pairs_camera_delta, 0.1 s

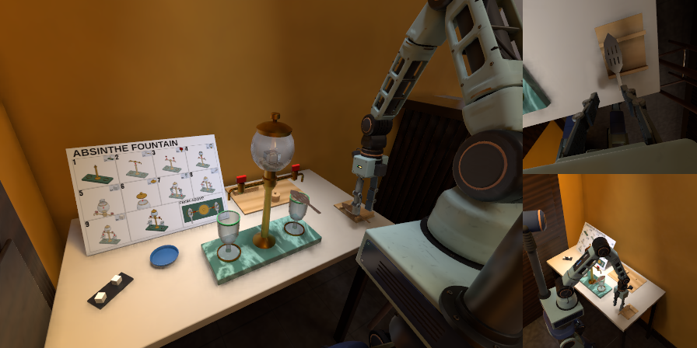R 353 113 820, 0 94 34, 89 -16 44, 51. Base. Camera 535, 6 -89 -46

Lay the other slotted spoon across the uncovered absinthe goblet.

position x=+19 y=+13 z=+21 rotation rx=+0.4 ry=+0.1 rz=-0.2
